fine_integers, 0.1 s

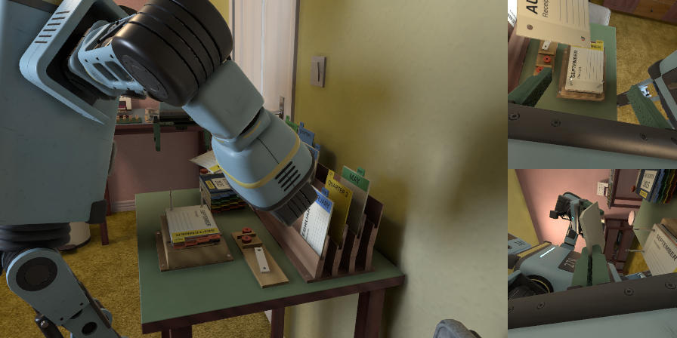R 235 -367 238, 24 97 2, 28 -5 -96, 3. L 256 -144 225, -38 -64 -67, -86 51 0, 110. Base. Camera -246 -952 470, 64 70 -31, 74 -67 2
23490,-36662,23841,-15674,-360,-4228,314,25553,-14400,22491,11671,-20482,5164,11000,0,0,0

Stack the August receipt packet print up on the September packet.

20380,-35296,20943,-15006,1251,-3977,10,25577,-14391,22520,11684,-20475,5186,11000,9,2,0
